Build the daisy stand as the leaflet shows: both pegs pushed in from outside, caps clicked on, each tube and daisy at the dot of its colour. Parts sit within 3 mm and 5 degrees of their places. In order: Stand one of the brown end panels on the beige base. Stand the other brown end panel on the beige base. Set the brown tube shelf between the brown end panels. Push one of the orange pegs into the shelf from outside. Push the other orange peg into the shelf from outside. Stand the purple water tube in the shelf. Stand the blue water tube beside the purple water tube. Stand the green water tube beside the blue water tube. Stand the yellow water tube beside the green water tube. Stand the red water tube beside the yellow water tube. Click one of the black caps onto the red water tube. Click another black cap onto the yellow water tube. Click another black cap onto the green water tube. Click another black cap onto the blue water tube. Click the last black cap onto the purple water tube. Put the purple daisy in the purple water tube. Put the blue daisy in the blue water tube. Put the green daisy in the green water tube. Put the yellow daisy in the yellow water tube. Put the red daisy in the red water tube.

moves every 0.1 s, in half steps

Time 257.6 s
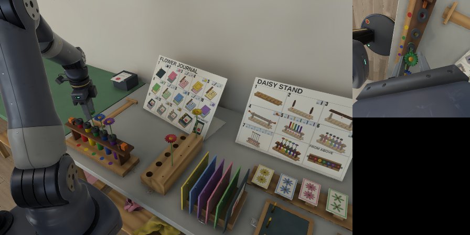C537 R410629431502600500496500600035e416518365

hold
R501500498500500500513
hold
hold
hold
R503490499
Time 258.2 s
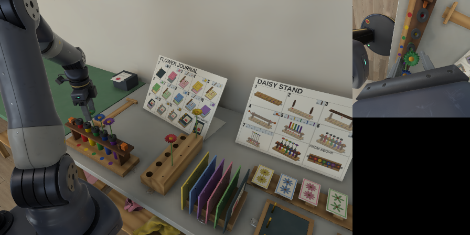C537 R410630431502600499496501600048e416518366

R503474499
R507462499
R516462498
R538472499
R564486497502502501500
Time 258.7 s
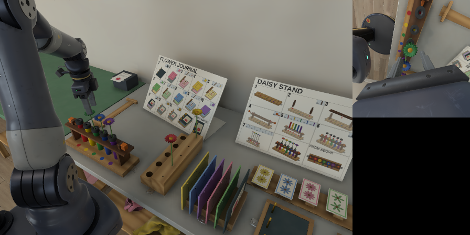C537 R414622431502600500496500600048e418516361

R586494498502504501506
R601496498
R607494499500502500500
R610496498500502500500
R610496498500502500500
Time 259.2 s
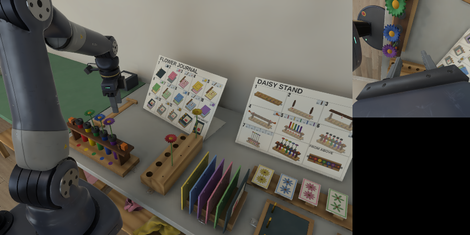C537 R440620431501600500498500600054e426516361

R610496498500504500500
R610496498
R609496499501502498500
R607494499501502498500
R608494497501504498500
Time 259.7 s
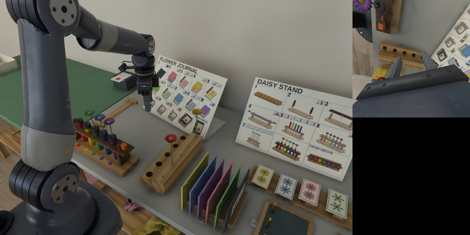C537 R470619431500600501501499600054e437519365

R607496499
R607496499502502501500
R606496498502504501500
R606496496
R595496498
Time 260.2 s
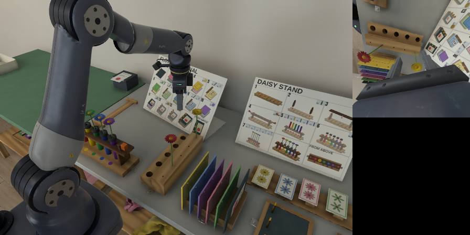C537 R500618431500600502504498600054e451526370

R580500497501502498500
R555508498
R529518499
R512520498500500500500
R503510499
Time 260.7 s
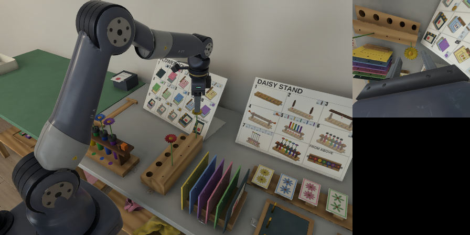C537 R513621431500600502505498600054e459531373

hold
hold
hold
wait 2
R496498498
hold
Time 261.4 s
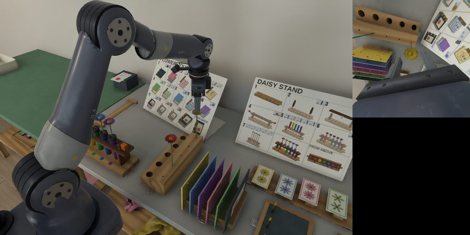C537 R513622431500600502505498600054e459531374

hold
hold
R499510497
R500522496
R500526496
R499524497500500500497
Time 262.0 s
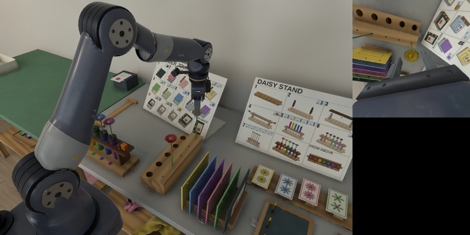C537 R513625431500600502505498600054e460532374

R499524497500500500496
R499520497
R501512498500500500497
hold
R498498499500500500497
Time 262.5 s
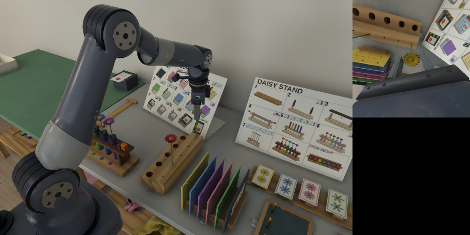C537 R513630431500600501505499600047e461534375

hold
R499498497501500498497
hold
hold
hold
hold
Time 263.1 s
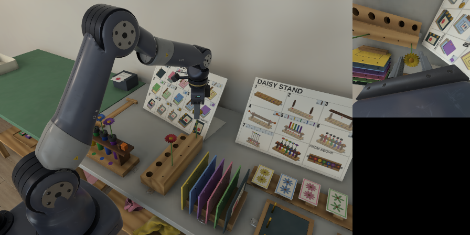C537 R513630431501600502505498600041e461533375

hold
R498498499500500500497
R498498499500500500496
R501500498500500500509
R501500498502500501497
hold
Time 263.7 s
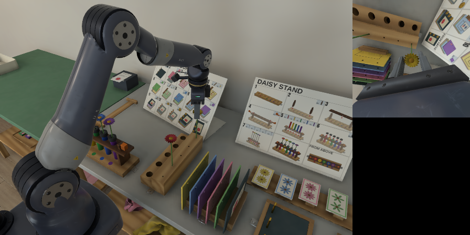C537 R513630431500600502505498600038e461533375

R499498497500500500500
R499498497500500500496
R499498497500500500509
R499492497500500500497
R500476500
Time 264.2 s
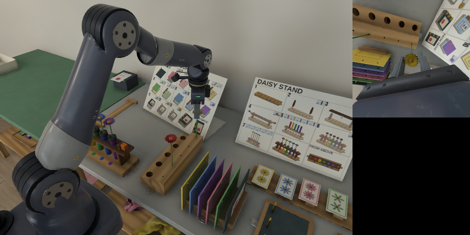C537 R513630431500600502505498600036e461533375

R500458500
R499444497500500500496
R499438497500500500509
R496436498500500500497
R488444503500500500509
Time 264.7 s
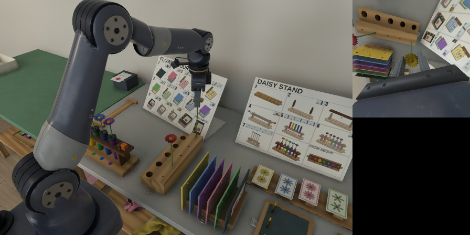C537 R513615431500600502505498600034e457530372

R470460513500500500509
R450478524
R428486534500498500500
R414486541
R405486544500498500500
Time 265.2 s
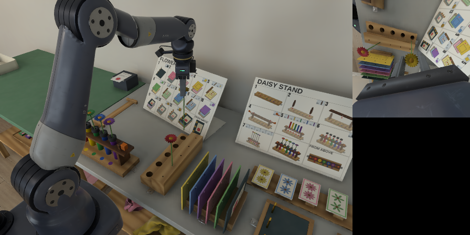C537 R500609438500600502504498600035e449526372

R402486540499498502500
R398484534499496502500
R397482527
R395480520500498500500
R394480513
